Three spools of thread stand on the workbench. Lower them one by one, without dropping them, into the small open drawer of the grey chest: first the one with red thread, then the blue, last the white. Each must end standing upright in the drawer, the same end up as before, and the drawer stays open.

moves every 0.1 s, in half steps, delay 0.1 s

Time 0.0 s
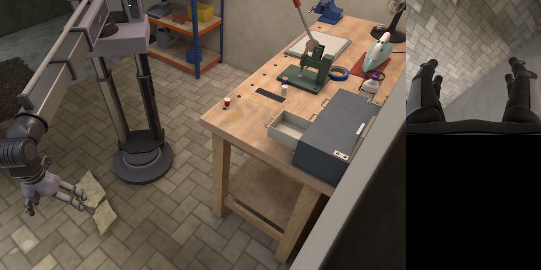C545 R382680359500600500600500509126t518426647i518574647m482574647r482426647e381619384

hold
R514500514500502500500t500506500i500494500m500494500r500506500
R533500535500506500500t500512500i500489500m500489500r500511500
R553500556498508499500t500511500i500489500m500489500r500511500
R569500570498510499500t500509499i500490499m500490499r500510499
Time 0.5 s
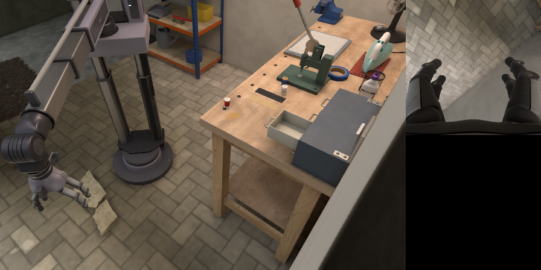C545 R389680366500600499600500505110t518437647i518563647m482563647r482437647e387619391

R575500577497512501500t500506500i500489500m500489500r500511500
R577500578497512501500t500505500i500489500m500489500r500511500
R575500577498512499500t500505500i500488500m500488500r500512500
R577500578498512499500t500507500i500489500m500489500r500511500
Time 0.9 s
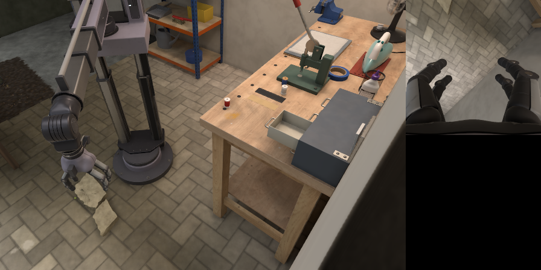C545 R406680383499600497600500496089t518445647i518550647m482550647r482450647e401619409

R579500579498512499500t500508500i500489500m500489500r500511500
R576500575498512499500t500508500i500488500m500488500r500512500
R575500577498512499500t500509500i500489500m500489500r500511500
R575500577498512499500t500509500i500495500m500495500r500505500
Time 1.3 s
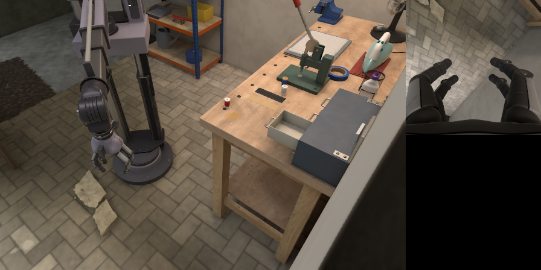C545 R423680400499600496599500487065t518455647i518536647m482536647r482464647e416619427

R577500578498512499500t500509500i500496500m500496500r500504500
R577500578500512500500t500506500i500499500m500499500r500501500
R577500578500512500500t500506499i500487498m500487498r500513498
R575500577498512499500t500502500i500499500m500499500r500501500
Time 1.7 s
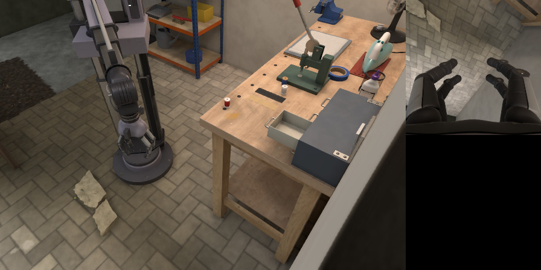C545 R440680417498600494597501477050t518465647i518530647m482530647r482469647e431619444

R575500577498512499500t500504499i500496499m500496499r500504499
R577500578498512499500t500502500i500505500m500505500r500495500
R577500578498512499500i500503500m500503500r500497500
R579500579498512499500
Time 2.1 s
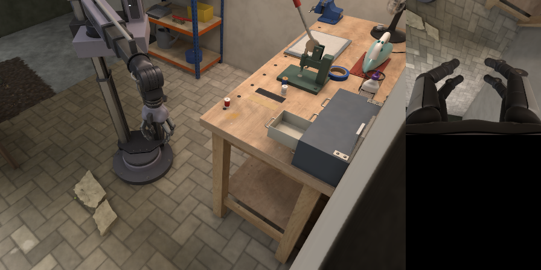C545 R457680434497600493595500468046t518468646i518530646m482530646r482470646e445619460

R579500579500512500500
R575500577500510500500
R575500577498510499500
R575500577498512499500
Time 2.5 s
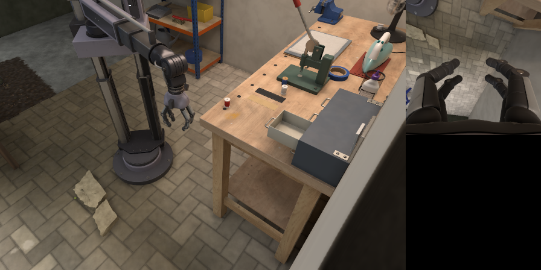C545 R474680452496600491592500460047t518468646i518531646m482531646r482469646e460619476

R577500578500512500500
R575500577500512500500
R576500575499512502500
R577500578497512501500
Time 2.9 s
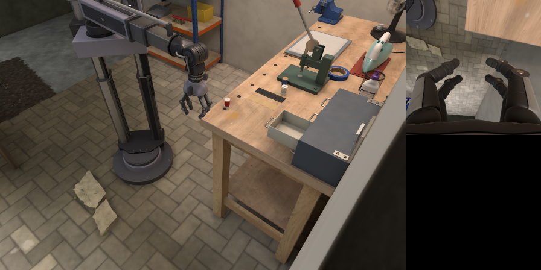C545 R491680469494599491588500452047t518468646i518531646m482531646r482469646e476619491

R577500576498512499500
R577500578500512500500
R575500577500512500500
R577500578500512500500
